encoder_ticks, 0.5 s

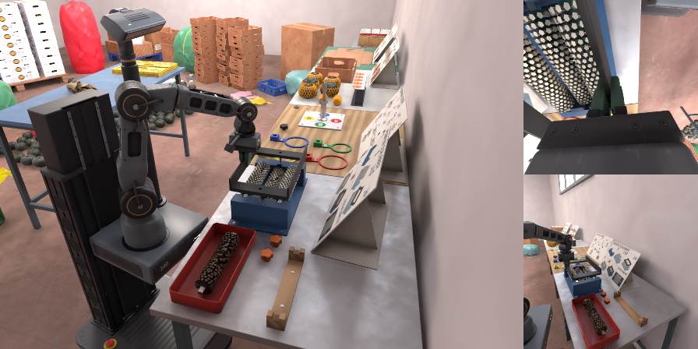R joints -53 1 108 0 71 -51, 286 296 147, 0 0 -100, -97 -23 1, 6. Torso joints 335. Base. Camera 907 -654 757, -44 74 -51, 87 50 -1
1449,2062,3276,2048,2858,1468,6,335,0,0,2048

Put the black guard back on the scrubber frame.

1447,2064,3290,2044,2836,1473,0,336,0,0,2048
